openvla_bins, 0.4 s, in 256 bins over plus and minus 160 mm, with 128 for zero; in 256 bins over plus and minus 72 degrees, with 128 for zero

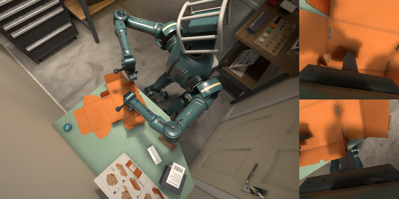R -131 -139 996, -8 33 94, -43 -86 27, 0. L -139 49 1001, -13 28 95, -40 -89 21, 0. Base. Camera 981, 8 -34 -94

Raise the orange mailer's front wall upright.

103 141 124 128 128 128 1 128 128 128 128 128 128 1 128 128 128
